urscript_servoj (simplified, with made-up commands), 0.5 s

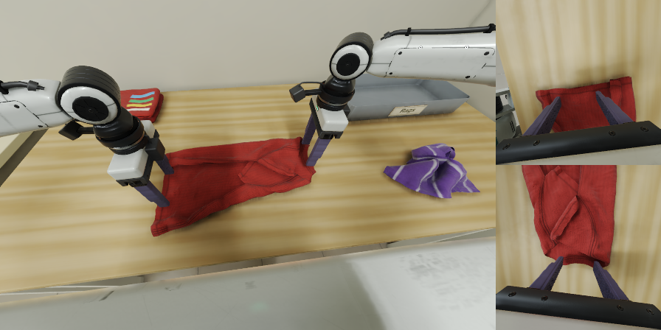R joints 106 49 -109 106 98 -80 -26, 450 -232 43, 0 0 -100, 99 -16 0, 75. L joints 94 48 -95 120 92 -87 -17, 381 181 40, 0 0 -100, 100 2 0, 87. Torso joints 275. Base. Head -7 54. Camera 142 -9 434, 58 -7 -81, -12 -99 0
right: servoj([1.8413, 0.8501, -1.9109, 1.8454, 1.7088, -1.3954, -0.4576])
right: rq_move(106)
left: servoj([1.6400, 0.8441, -1.6536, 2.1021, 1.5989, -1.5224, -0.2951])
left: rq_move(83)
set_torso([0.275])
set_base([0.000, 0.000, 0.0000])
set_head([-0.1202, 0.9494])

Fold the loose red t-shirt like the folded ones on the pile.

right: servoj([1.8074, 0.8493, -1.9230, 1.8442, 1.6775, -1.3642, -0.4396])
left: servoj([1.6241, 0.8172, -1.6957, 2.0398, 1.5618, -1.4758, -0.3520])
left: rq_move(77)
set_torso([0.274])
set_head([-0.1174, 0.9481])
